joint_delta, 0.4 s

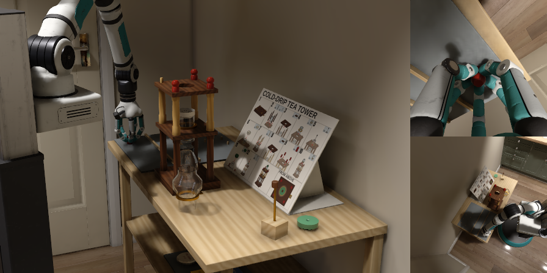R joints -33 47 109 0 23 -37, 465 268 32, 0 0 -100, 34 94 0, 14, tips 0 -15 144, 14 -5 144, 8 12 144, -8 12 145, -14 -4 145. Torso joints 682. Base. Camera -581 -1522 715, 59 75 -31, 79 -62 0

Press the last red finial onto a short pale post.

R500475511499515505510t500528480i465511469m478469468r522468468l537511467
